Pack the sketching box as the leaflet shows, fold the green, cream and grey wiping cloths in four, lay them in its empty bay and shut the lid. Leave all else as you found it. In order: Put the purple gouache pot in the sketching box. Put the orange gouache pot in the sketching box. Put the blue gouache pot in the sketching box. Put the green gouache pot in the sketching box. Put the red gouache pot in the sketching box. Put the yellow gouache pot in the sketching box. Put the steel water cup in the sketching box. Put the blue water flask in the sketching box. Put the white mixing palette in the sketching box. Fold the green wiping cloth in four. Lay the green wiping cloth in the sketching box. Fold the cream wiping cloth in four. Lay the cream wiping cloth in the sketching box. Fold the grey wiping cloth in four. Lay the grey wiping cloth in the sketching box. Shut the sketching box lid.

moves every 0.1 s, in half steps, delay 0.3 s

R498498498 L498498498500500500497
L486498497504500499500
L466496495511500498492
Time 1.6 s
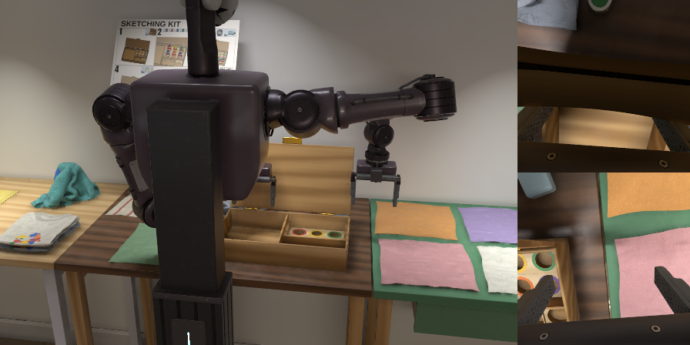C521 R581669625500600500598500482110e595573558 L492676643500600500598500482110e423655594

L444494492519500496500
L426492494526500495486
L418492503524500495500
L417496513519500496494
L417500523513500499500
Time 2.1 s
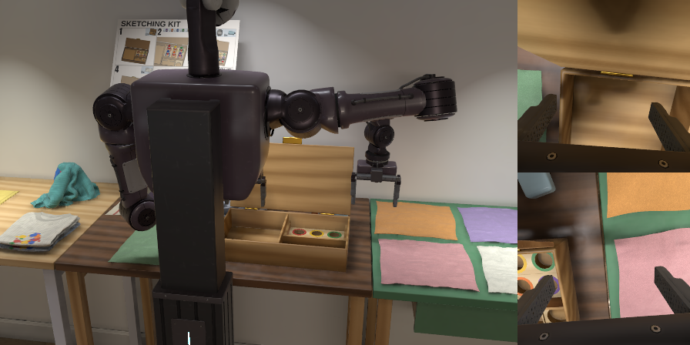C521 R581669625500600500598500482110e595573558 L483675642502599511598500482096e414657592

L420500530508500500494
L423500535508500500500
L422502539508500500493
L423504543508500500500
L427506546506500499491
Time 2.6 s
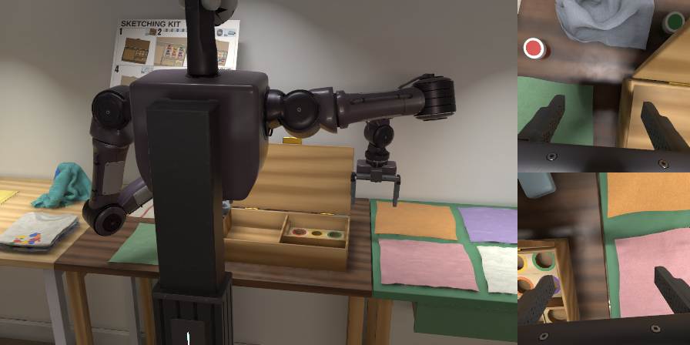C521 R581669625500600500598500482110e595573558 L461675648505597525598500482084e393656584

L437512546504500499500
R498498498 L450520543502498500496
L464522537502498500500
L475518532
L484512517
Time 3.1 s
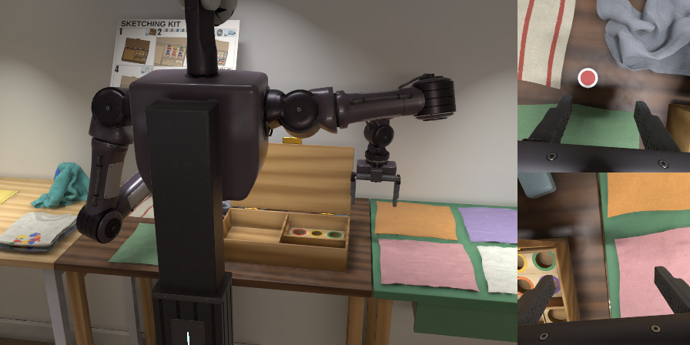C521 R581669625500600500598500482110e595573558 L442677661506595530598499482064e393655572

hold
hold
hold
L498498500
hold
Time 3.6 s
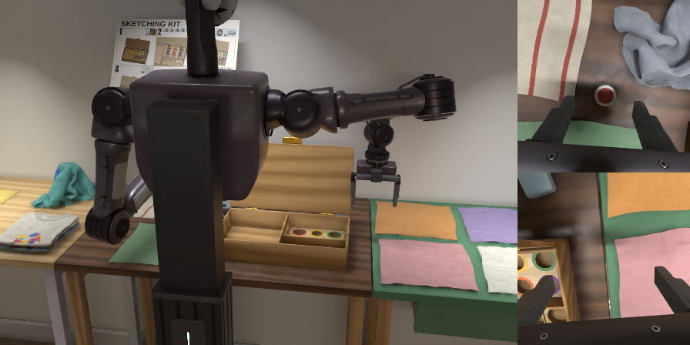C521 R581669625500600500598500482110e595573558 L438681666506595530598500482064e398656571

hold
R501498496
R503498496500498500500
R507498497502498502500e498496498
R509496498502498502500
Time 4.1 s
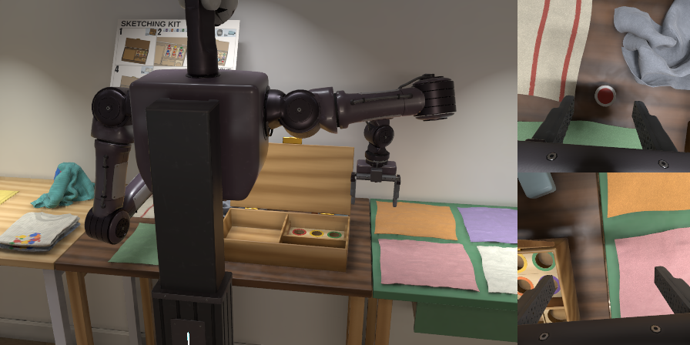C521 R581669625500600500598500482110e595573558 L438681666505595530598500482064e398656571

R511496496502496502500
R511498494502496502500e500504492
R513500495502494502500
R513500497501492504500
R511502496503492505500
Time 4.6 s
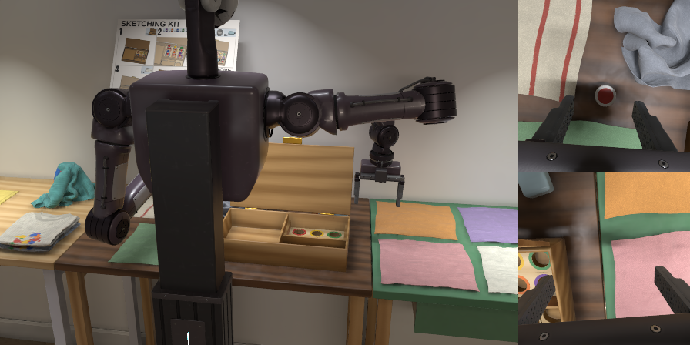C521 R583669625498600501599502484110e595575556 L438681666506595530598500482064e398657572

R511502498503492505500e503516486
R511502498505490507500e500516492
R511504498505488507500e499518494
R508504502505488507500e502522492
R504506503504486509500e503528496
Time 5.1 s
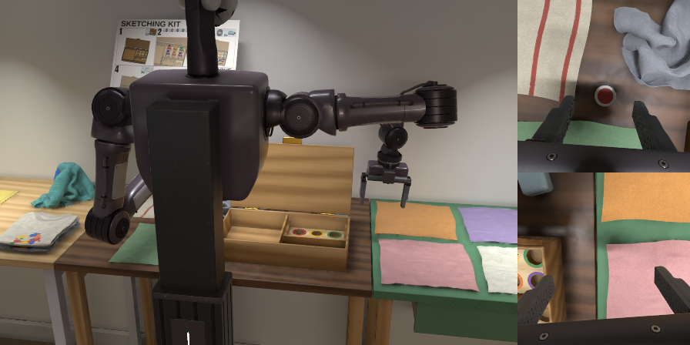C521 R588670625493600503599507492110e595577554 L438680666506595530598500482064e398656571

R502508509506484509500
R500508510507482508500
R498506512509480508500
R497506516509480508500e501526506
R494506517509478508500e501522513
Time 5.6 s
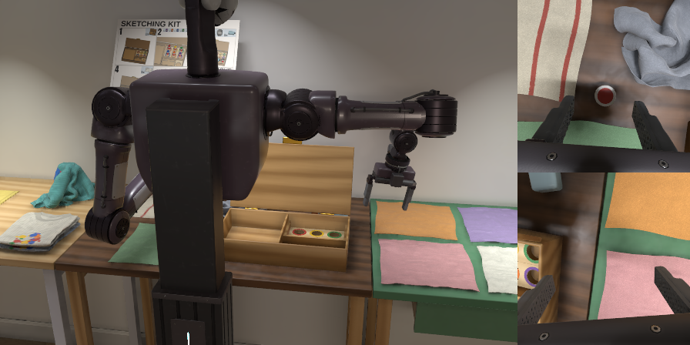C521 R590672627484598506598516507110e595581553 L438681666506595530598500482064e398656571

R493502523509476506500e501520516
R493502523509476506500e502516521
R493500525511474504500e502512521
R496496528512474502500e501514525
R496494528510474502500e502510531
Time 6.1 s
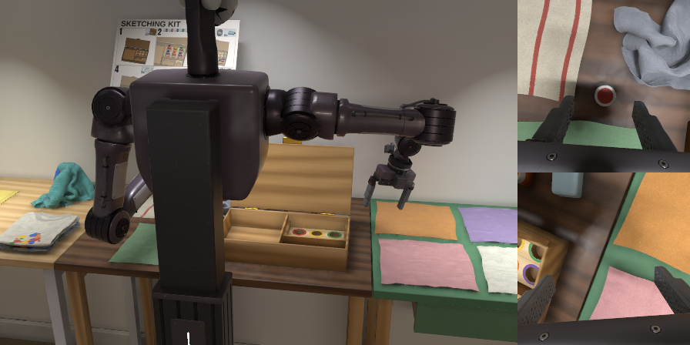C521 R589675632475596509593522529110e595587555 L438681666506595530598500482064e398656571

R496492530510474502500e500504531
R500490531510474500500e498502528
R500488527511476498500e500498527
R502484527511476498500e500494529
R507482526511476498500e499490526
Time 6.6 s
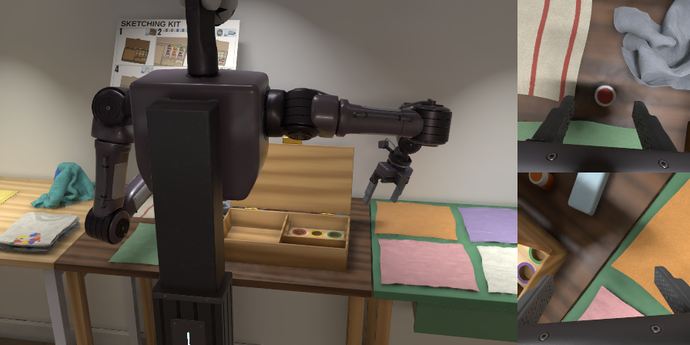C521 R589674640470595512583521551110e595589562 L438681666506595530598500483064e398656571

R509480524509478496500e499490526
R510480522508480493500e499490526
R510480519507482495500e499488524
R511478517507482495500e496488520
R513478515508484493500e500490518
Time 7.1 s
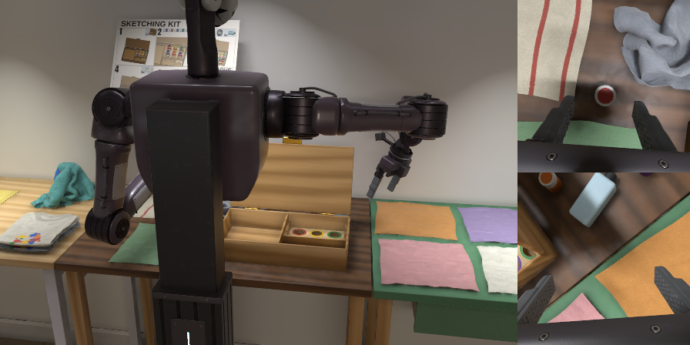C521 R591670648469594513568512572110e595587568 L438681666505595530598500482064e398656571

R513478515508486493500e501486516
R512480513505488495500e500486518
R510482510505490495500e499488514
R509484508503492495500e498490512 Le504502503
R507486506503494496500e496492511
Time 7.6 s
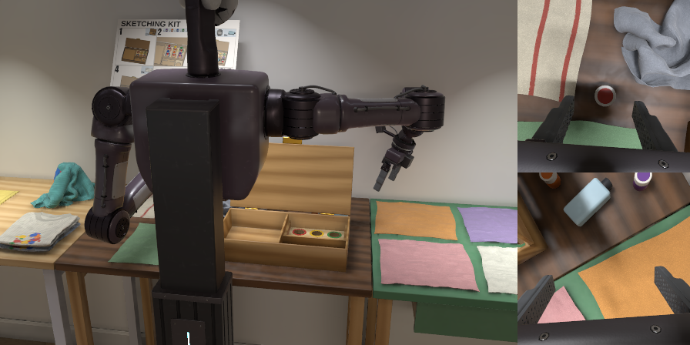C521 R595664653471595515556504583110e595584573 L438681666506595530598500482064e398656571

R505488503502494498500e500496510
R502492500
hold
hold
hold
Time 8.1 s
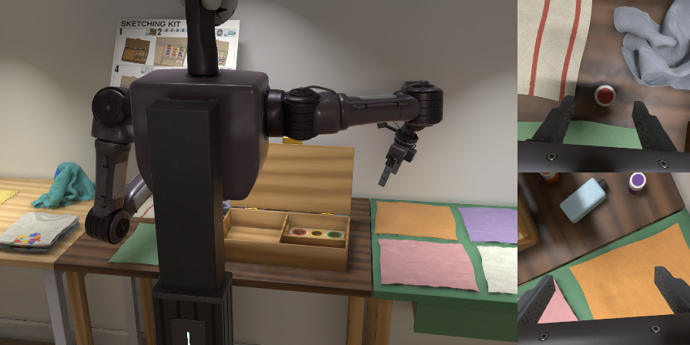C521 R597661655473595515551501586110e594581575 L438681666505595530598500482064e398656571

hold
R496496497
R495496495
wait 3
R486504516500508498495
R476510534498516498500
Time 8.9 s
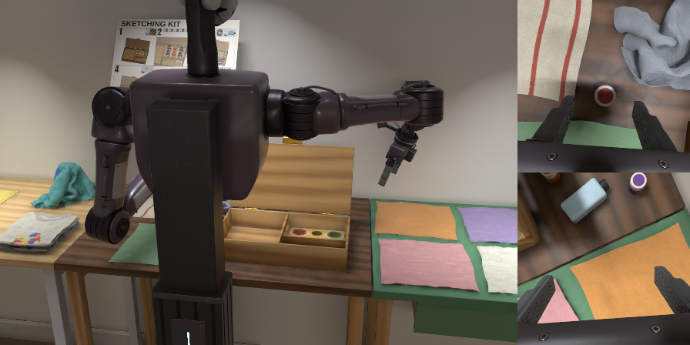C521 R597661655473595515551501586110e594581574 L438681666506595530598500482064e398656571

R467516548496524497500
R461522557496530497495
R459526559496532497500
R462528555497532495495
R463530551499532496500
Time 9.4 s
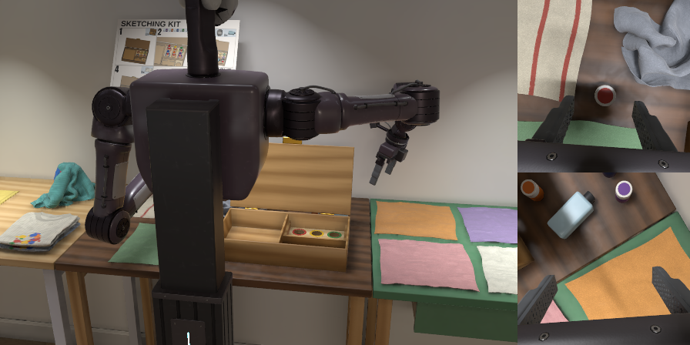C521 R592664663477596517562501578100e593582579 L438681666505595530598500482064e398656571

R463530547499532496495
R466532546496532497500
R466534544496532497495
R465536542496532497500e470514553
R465536540498532498495
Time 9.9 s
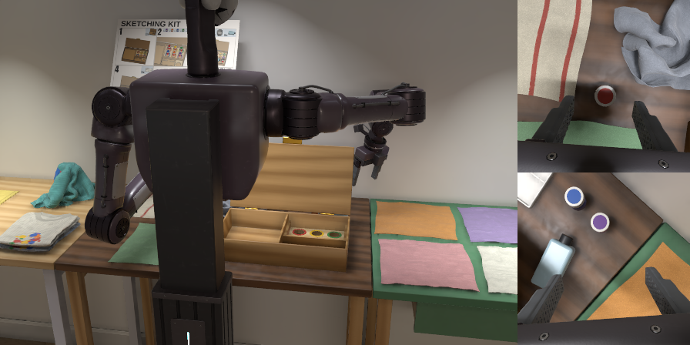C521 R582673678486597520583501556090e589586591 L438681666506595530598500483064e398656571

R468534536498532498500
R471540531498530498495
R480546518500524498500
R490548508500518500495
R496542501
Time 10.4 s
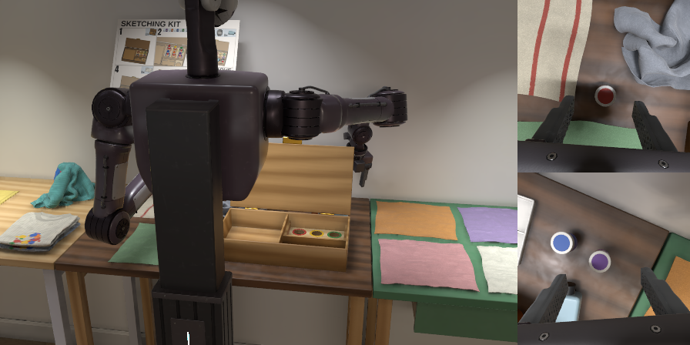C521 R574684690494598520596500528075e581591604 L438681666506595530598500483064e398656571

R498534500500502500495
R498518498
R501518494498500498495
hold
R503516495499500496495
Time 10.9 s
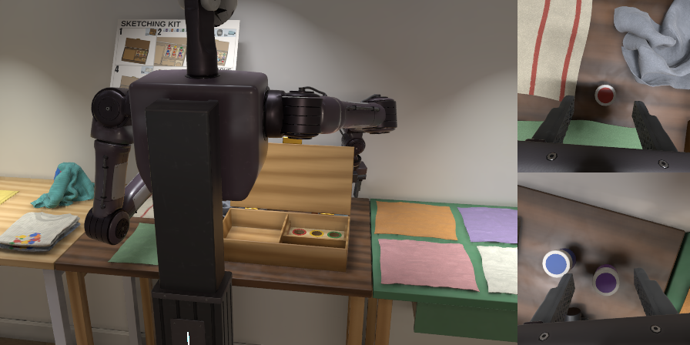C521 R571693693495598521599501517065e576597609 L437680666506595531598500482064e398656571

R505516495
R501514496499500496495
R498510498
R498498498499500496495
hold
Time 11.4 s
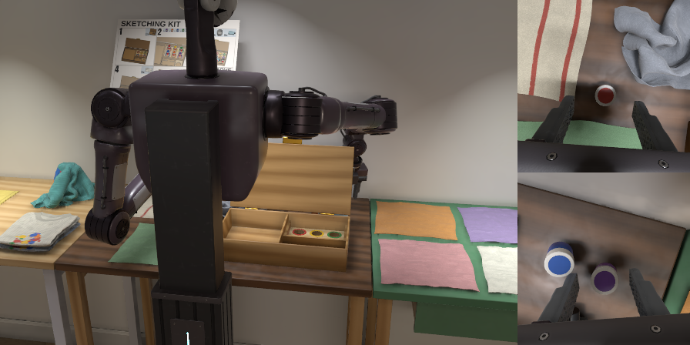C521 R572695692495598521599502517050e577597609 L438681666506595530598500482064e398656571

R497494495500500498495
hold
R500498500500500500495
hold
R498498498500500500495
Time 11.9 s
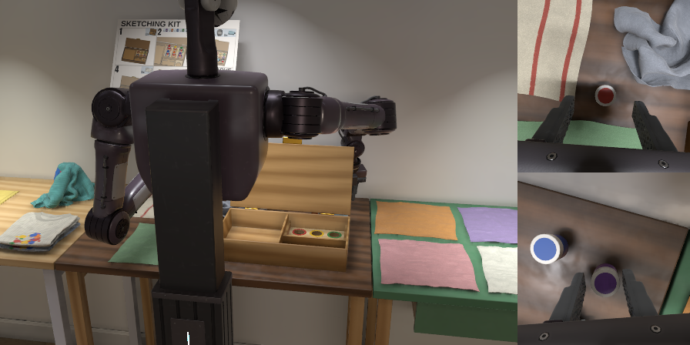C521 R571695692497598520599500517040e576598609 L438681666506595530598500483064e398656571

hold
R496498497500500500495
hold
hold
R498498498500500500505
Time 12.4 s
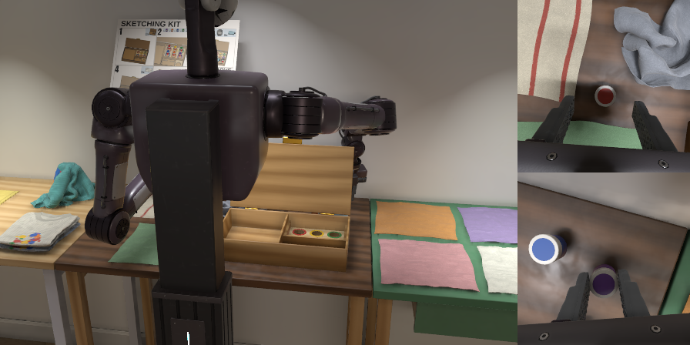C521 R572696692497598520599500517030e576598609 L438681666506595530598500482064e398656571

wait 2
R500476498
R503452495
R515434485
R530430474500502500500
R549444461500506500500e530468463
R563466452500506500500
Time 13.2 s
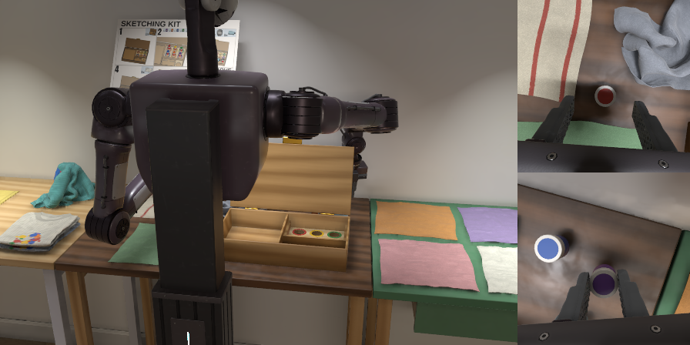C521 R572691692496598520599500517030e578596608 L438681667506595530598500482064e398656571

R569478445500506500500
R566484440500506500500
R554484430500506500500
R537484422500508500500
R514486415500510500500
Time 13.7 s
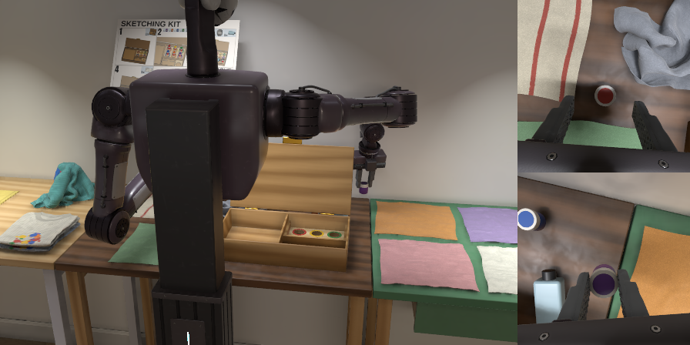C521 R587678681497598521599500512030e587589596 L438681666506595530598500482064e398656571

R492490410500512500500
R483490408500512500500
R483490408500510500500
R483494408500510500500
R482494410500510500500
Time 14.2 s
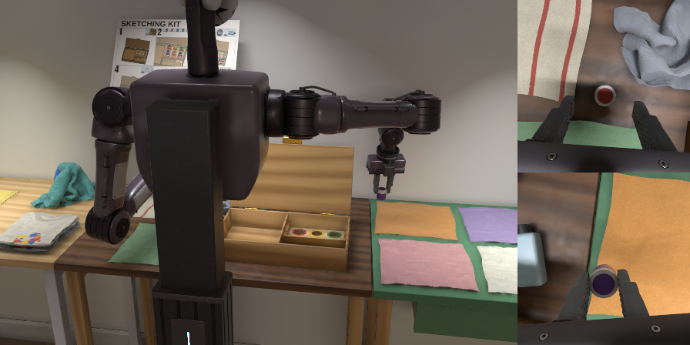C521 R595675662499598521600500505030e594587574 L438681666506595530598500482064e398656571

R482496410498510502500
R478496412500512502500
R457498423500510500500e487490434
R436498437500508500500e490496453
R422498455498506500500e491498474
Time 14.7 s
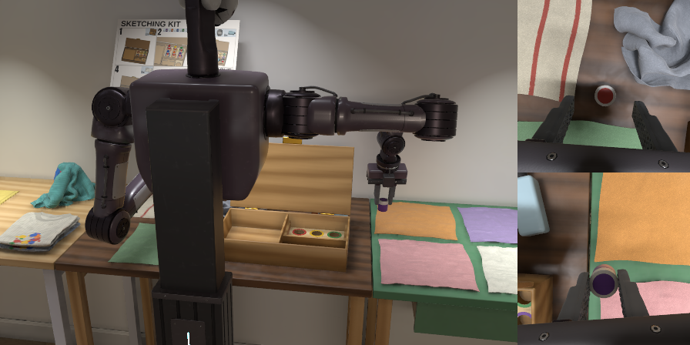C521 R591674635501598521600500494030e594583550 L438681666506595530598500482064e398656571

R415500466500506500500e500498492
R411502475500506500500e503502507
R408502479500504500500
R411510485500504500500
R419524489
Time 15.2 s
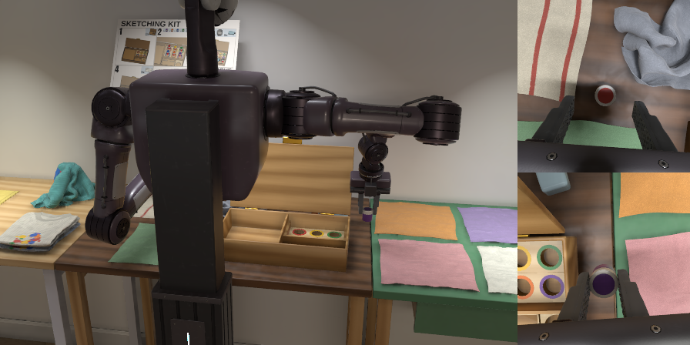C521 R573674619503598521599500486030e592581538 L438681666506595530598500483064e398656571

R444542494
R472556498500500502500
R488550498
R496536497500500500500
R498518498
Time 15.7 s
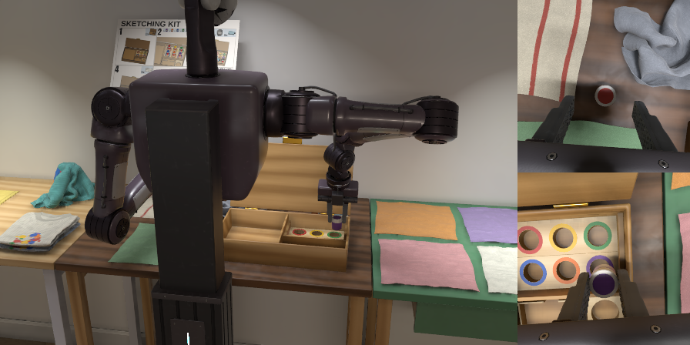C521 R552680616504598521598499482030e594584549 L438681666506595530598500483064e398656571

hold
hold
R498498498
hold
R498502500
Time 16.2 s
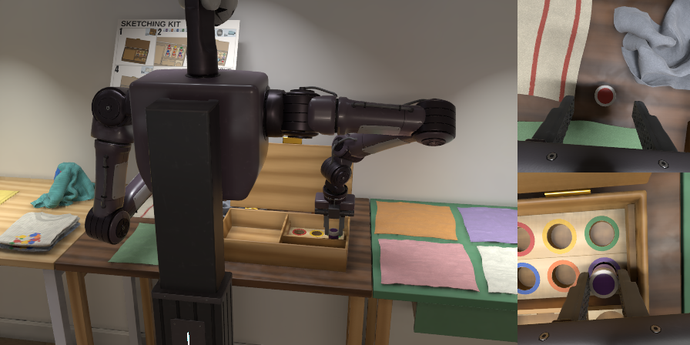C521 R551688616504598520598500482030e595586553 L438681666506595530598500482064e398656571

R498506500
R498508500
R498510498
R498510498
R498510500
R498510500
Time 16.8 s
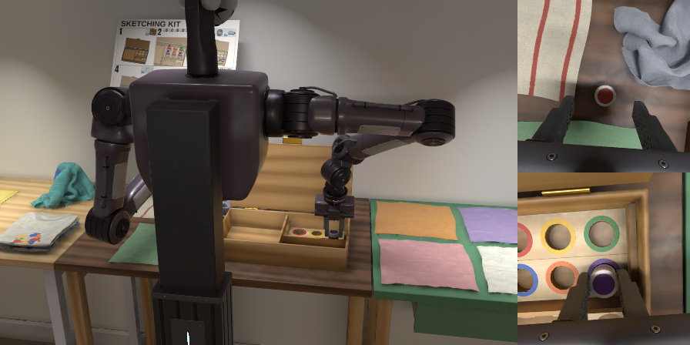C521 R551690616504598520598500482030e595586554 L438681666506595530598500482064e398656571

R498510500
R498508498
R498504498
hold
hold
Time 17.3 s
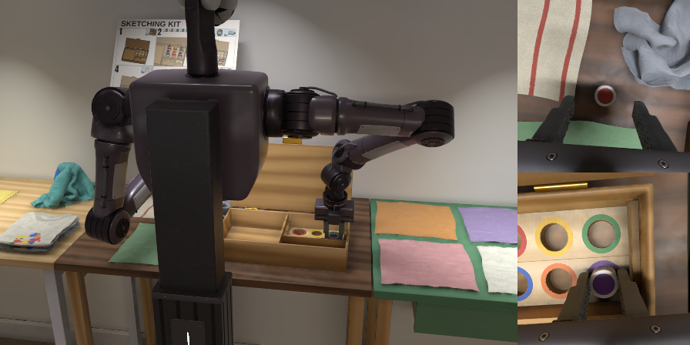C521 R551693616504598520598500482030e595587555 L438681666506595530598500482064e398656571

R498500500500500500510
R498500500500500500506
hold
hold
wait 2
R498492498
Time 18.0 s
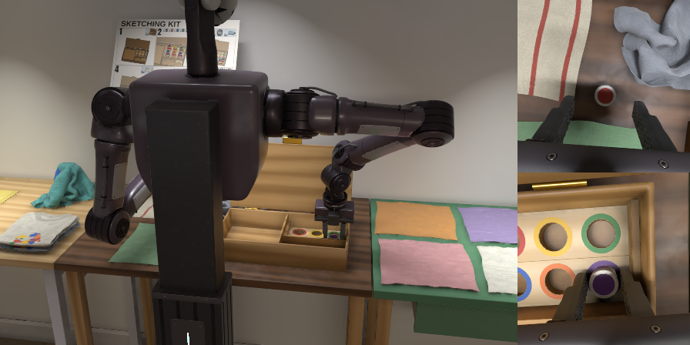C521 R551694616504598520598500482035e595587556 L438681666506595530598500482064e398656571

R498484498
R498466500
R498440500
R498442498
R498470498
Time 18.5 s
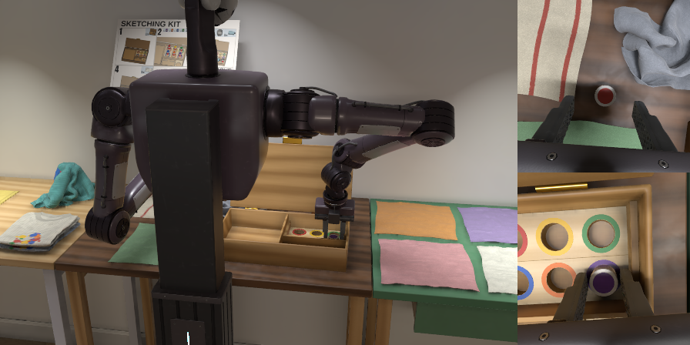C521 R551692616503598520598500482036e595587555 L438681666506595530598500482064e398656571

hold
hold
hold
hold
R530480502500484500504
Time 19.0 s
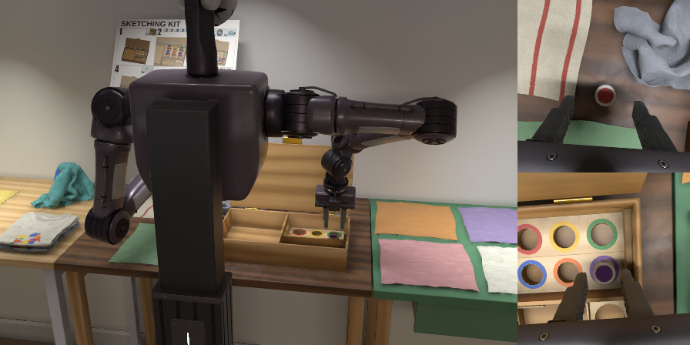C521 R551683616504598520598500482036e595584551 L438681666506595530598500483064e398656571

R561462509500468500508
R569458511498462500500
R563462513498462500511e493496466
R554474515498464500500e495504483
R546484516498464500500
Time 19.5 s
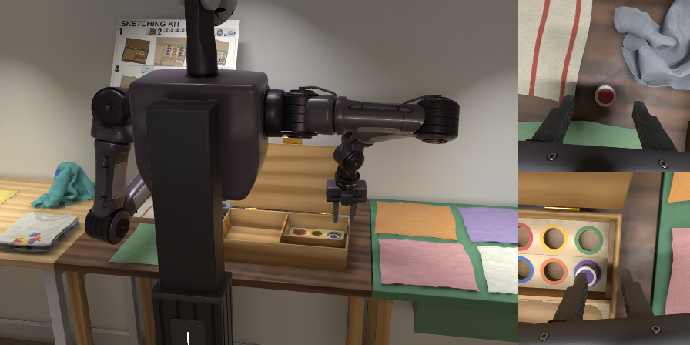C521 R560678617500598520600500498036e593582544 L438681666506595530598500482064e398656571

R539490517500462498500
R537494516500462498500
R534496515498462498500
R531494517500462500503
R529496516500464500500
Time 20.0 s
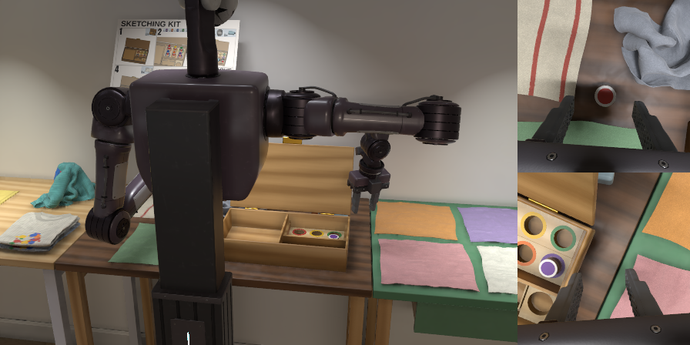C521 R573672621494598518595500530047e592582540 L438681666505595530598500482064e398656571

R530496514500464498500
R525496516500462498500
R521498517498462498500
R514498519498462498500
R512498519500464500500
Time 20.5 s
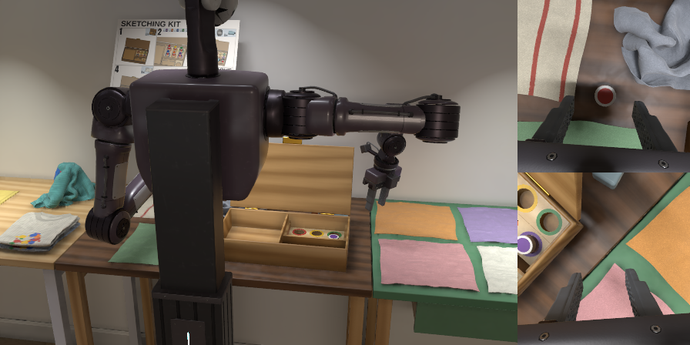C521 R583672627488598514577500564050e594582545 L438681666506595530598500482064e398656571

R508498520500464500500
R504498519500462500500
R499498522500462502500
R499498522500464502500
R499498524502464502500
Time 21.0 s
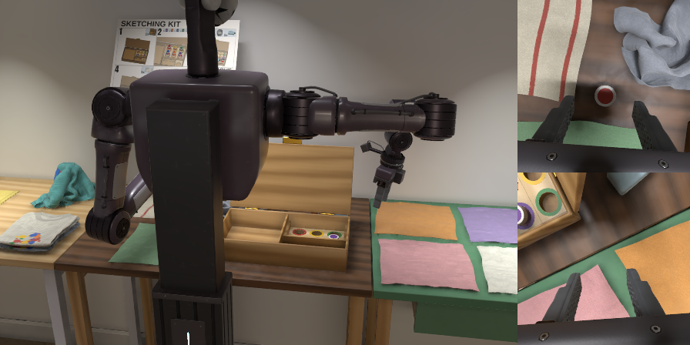C521 R587672632485598509552500585050e595584554 L438681666506595530598500482064e398656571

R499498526502462502500
R497498526500462502500
R497498526500464502500e495498552
R495500523500464502500
R495500523502464502500
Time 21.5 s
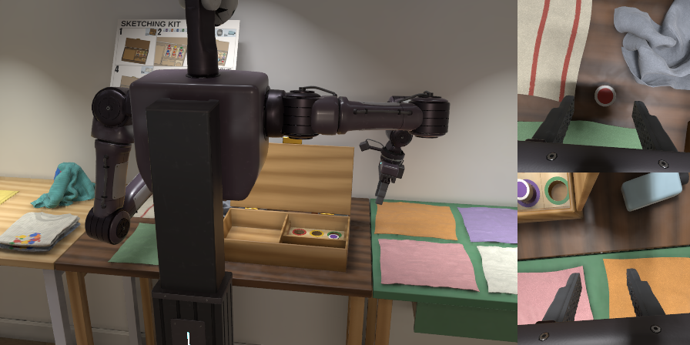C521 R588672639480598502515501599050e595586566 L438681666505595530598500482064e398656571

R493500521502462502500e492490549
R493500521500462502500e485478554
R493500523500464500500e486478556
R492500521500464502500e485478554
R488502516499464504500e483476552
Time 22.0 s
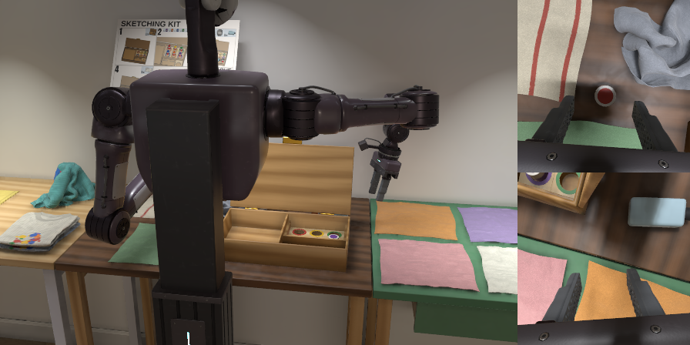C521 R587672646478597495479501598050e593585579 L438681666505595530598500482064e398656571

R486502516499464504500e477478552
R480502516497462504500e474488556
R472504517495464503500e469494559
R462510516495464505500e465500560
R455512517495464505500
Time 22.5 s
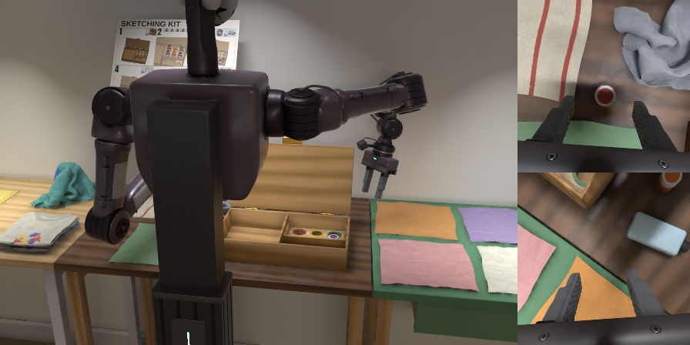C521 R584673652478597486446500584050e588578593 L438681666505595530598500483064e398656571

R450514516495464505500
R446514515495464505500
R440516512495464505500
R441514510495468505500
R460508504497482504500
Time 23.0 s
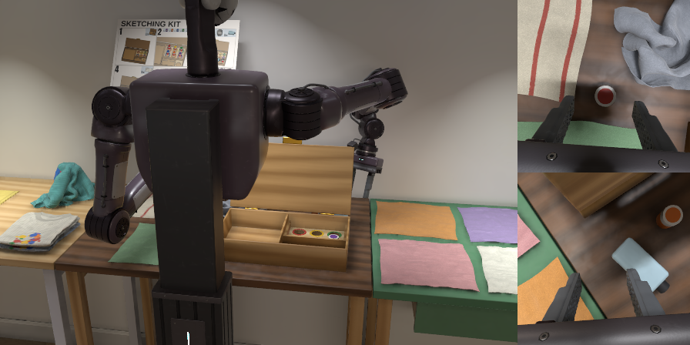C521 R573677657481594473420501560050e579578608 L438681666505595530598500483064e398656571

R486500499500494500500
R498498498
hold
hold
hold
